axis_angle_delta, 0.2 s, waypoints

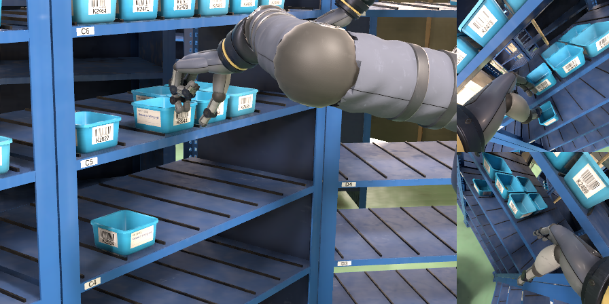R 369 -351 1055, 0 0 -100, 100 0 0, 96, tips 15 -12 123, 21 106 124, 4 106 125, -13 107 122, -28 104 102. L 565 -25 1027, 29 -18 -94, -80 50 -34, 34, tips 15 -22 124, 23 -71 126, 7 -72 125, -10 -40 66, -21 -39 59. Camera 341 1218 1263, 13 -96 -24, -99 -13 2

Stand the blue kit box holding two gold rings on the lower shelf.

right position: 0.0 0.0 0.0
left position: 1.5 -2.8 1.6; rotation: 0.01 0.01 1.00 1.0; gripper: 3.4; thumb: 0.0 0.0 0.1; index: 0.0 0.0 0.0; middle: 0.0 0.0 0.0; ring: 0.0 0.0 0.0; little: 0.0 0.0 0.0
